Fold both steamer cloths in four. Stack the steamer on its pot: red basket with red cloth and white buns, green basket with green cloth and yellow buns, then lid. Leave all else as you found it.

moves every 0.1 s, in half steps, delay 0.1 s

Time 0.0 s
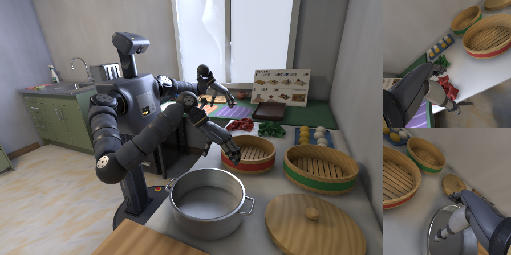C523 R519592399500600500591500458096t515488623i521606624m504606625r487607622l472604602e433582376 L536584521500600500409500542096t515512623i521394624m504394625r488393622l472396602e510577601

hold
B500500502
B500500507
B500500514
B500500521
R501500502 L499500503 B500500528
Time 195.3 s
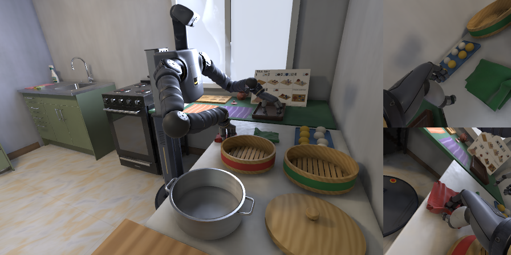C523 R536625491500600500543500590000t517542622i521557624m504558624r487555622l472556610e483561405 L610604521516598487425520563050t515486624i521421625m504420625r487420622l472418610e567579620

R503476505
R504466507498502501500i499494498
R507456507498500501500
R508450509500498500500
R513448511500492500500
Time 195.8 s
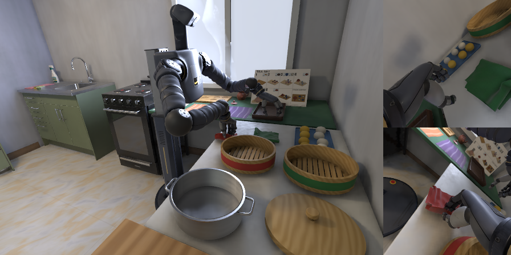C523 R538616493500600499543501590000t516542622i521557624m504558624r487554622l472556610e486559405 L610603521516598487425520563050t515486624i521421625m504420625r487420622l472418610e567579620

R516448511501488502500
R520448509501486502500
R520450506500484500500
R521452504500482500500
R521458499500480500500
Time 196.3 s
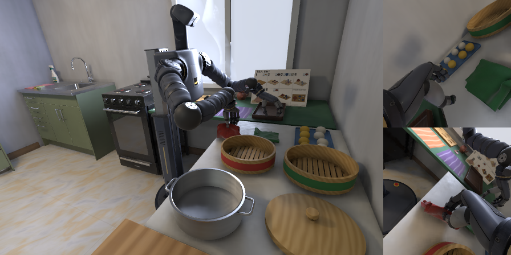C523 R543602495500600499531501595000t516542622i520557624m504558624r487554622l472556610e494554405 L610604521516598487425520563050t515486624i521421625m504420625r487420622l472418610e567579620

R523464491500480500500
R525468483500480500500
R528470473500480500500
R531472470500480500500
R530478468501480502500
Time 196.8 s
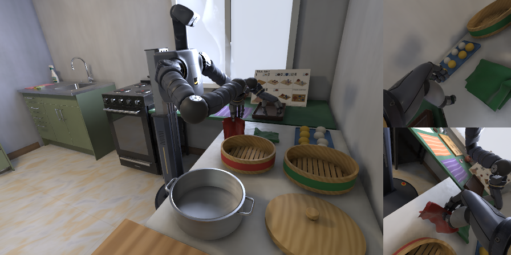C523 R550594490500600500512500599000t516542622i520557624m504558624r487554622l472556610e499549405 L610604521516598487425520563050t515486624i521421625m504420625r487420622l472418610e567579620

R527482467501480502500
R521488473500484500500
R514492480500490500500e507488500
R507496489
hold
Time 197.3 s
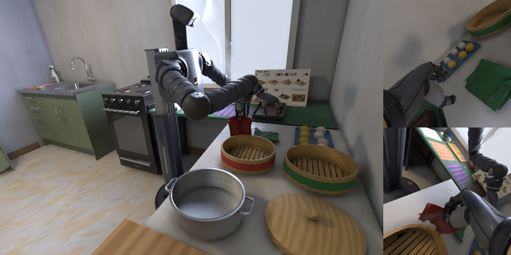C523 R555590484500600500500500600000t516542622i520557624m504558624r487554622l472556610e501547405 L610604521516598487425520563050t515486624i521421625m504420625r487420622l472418610e567579620

hold
hold
hold
hold
hold
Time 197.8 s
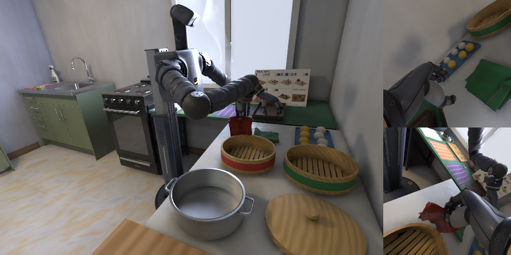C523 R555591484500600500500500600000t516542622i520557624m504558624r487554622l472556610e501547405 L610604521516598487425520563050t515486624i521421625m504420625r487420622l472418610e567579620

hold
hold
hold
hold
hold
hold
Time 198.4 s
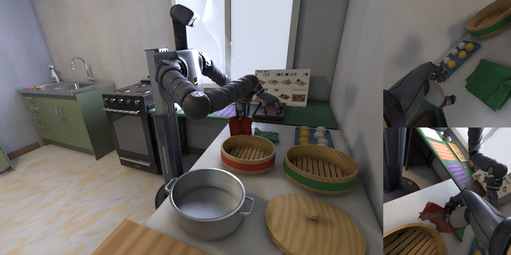C523 R554591484500600500500500600000t516542622i520557624m504558624r487554622l472556610e501547405 L610604521516598487425520563050t515486624i521421625m504420625r487420622l472418610e567579620

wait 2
R500500493
R501500486499498498500
R500498477
R498498471
R499498463
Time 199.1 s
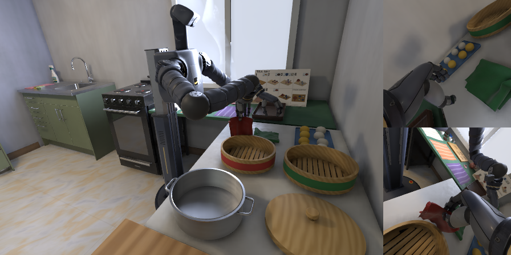C523 R555590480500600500500500600000t516542622i520557624m504558624r487554622l472556610e498546404 L610604521516598487425520563050t515486624i521421625m504420625r487420622l472418610e567579620

R500500458
R502500457
R500502458
R500506458
R502510457
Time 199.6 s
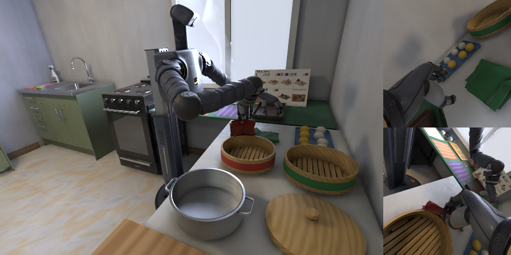C523 R554591469500600500500500600000t516542622i520557624m504558624r487554622l472556610e492545402 L610604521516598487425520563050t515486624i521421625m504420625r487420622l472418610e567579620

R500514458
R498518459
R499520461
R502520461
R501524464
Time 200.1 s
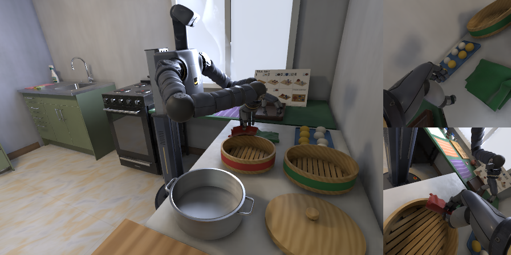C523 R555595458500600500500500600000t516542622i520557624m504558624r487554622l472556610e487546401 L610604521516598487425520563050t515486624i521421625m504420625r487420622l472418610e567579620

R500526465
R500526465
R500526465498500501500e492498498
R499528468496500500500e495498499
R502528468e496504500
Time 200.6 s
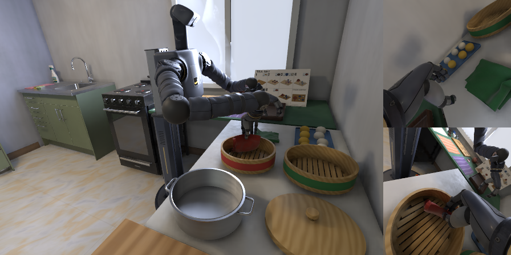C523 R555602448500600499500501600000t516542622i520557624m504558624r487554622l472556610e484546400 L610603521516598487425520563050t515486624i521421625m504420625r487420622l472418610e567579620

R500530469496500500500e496506500
R500532469495500499500e498504501
R499532472493498500500
R500532474493500500500
R502534476493500500500
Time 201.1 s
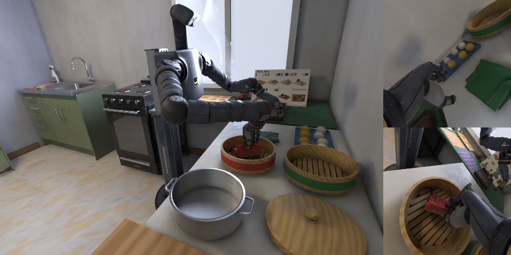C523 R555610440500600494499506600000t516542622i520557624m504558624r487554622l472556610e484548401 L610603521516598487425520563050t515486624i521421625m504420625r487420622l472418610e567579620

R500536477493500500500
R501532478495500499500
R500528481496500500500
R499520487
R499514491497500499500
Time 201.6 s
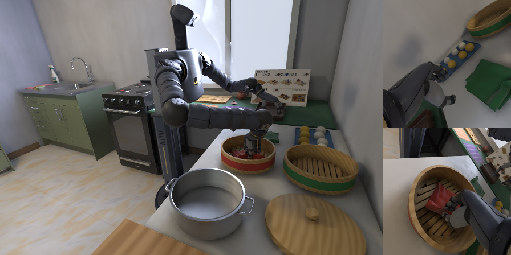C523 R555619434500599490499510599000t516542622i520557624m504558624r487554622l472556610e484550401 L610604521516598487425520563050t515486624i521421625m504420625r487420622l472418610e567579620

hold
R499502498
hold
hold
R499510498501500502500
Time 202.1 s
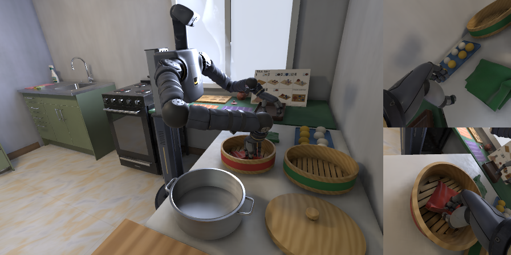C523 R555620434500599489499511599000t516542622i520557624m504558624r487554622l472556610e484550401 L610604521516598487425520563050t515486624i521421625m504420625r487420622l472418610e567579620

R499516498503500501500
R499514498t500504499i500496499m500499500r500502500l500501500
Rt499494501i500502500m500503501r500507500l500506500
R500502500t499486503i500508501m500508502r500510500l501508500
Rt499485503i500510501m500508501r500510500
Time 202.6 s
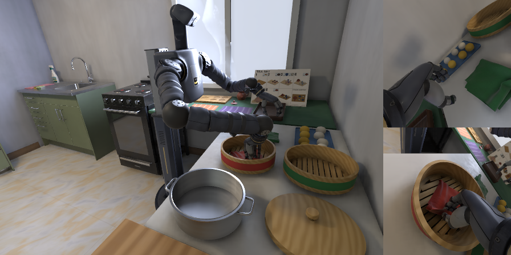C523 R555622433500599490499510599007t516537623i520558624m504560625r487560622l473562610e484552402 L610603521516598487425520563050t515486624i521421625m504420625r487420622l472418610e567579620

Ri501510501m500508500l500507500
Rt500496500i501509501m500506501
Rm500505501
R498500501t500497500i500509501m500506501r500503500l500504500
R498492501t500496500i500510501m501507501r500504500l500504500
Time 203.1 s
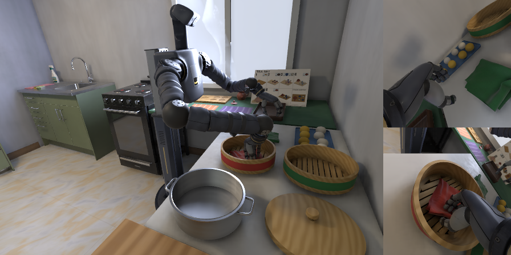C523 R555622433500599490499510599026t515527624i521568625m504568625r487567622l473569610e484551402 L610604521516598487425520563050t515486624i521421625m504420625r487420622l472418610e567579620

R499480503t500496500i500510501m501507501r500505500l500505500
R501460509t500497500i500504500m500503500
R499444514500502500500i500497500m499499500
R500438519503506501500i500495500
R500444526504510500500m500498500e493476493
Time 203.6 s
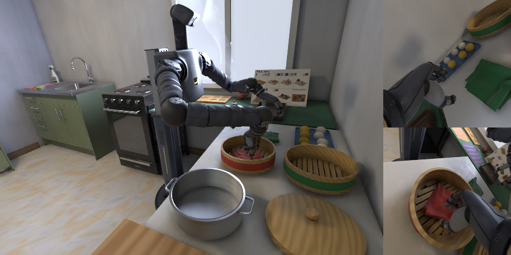C523 R555611436500600490501510600036t515522625i521573626m504573626r487572622l473574610e482548401 L610604521516598487425520563050t515486624i521421625m504420625r487420622l472418610e567579620

R500454531505514501500
R500462531505516501500
R501470525504512500500
R500480519504510500500
R499490510
